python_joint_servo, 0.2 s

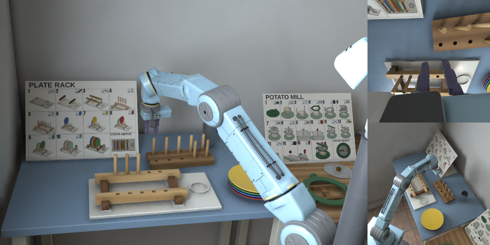R joints 5 47 -14 56 -16 82 -9, 720 -141 1010, 14 -8 -99, -51 -86 0, 24. Torso joints 467. Camera -153 886 1638, 52 -75 -40, -80 -60 6
arm.servo_j([0.091, 0.818, -0.236, 0.973, -0.277, 1.431, -0.151])
arm.gripper.move(0.024)
torso.move(0.467)

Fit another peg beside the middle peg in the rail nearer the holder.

arm.servo_j([0.151, 0.885, -0.231, 0.886, -0.256, 1.377, -0.172])
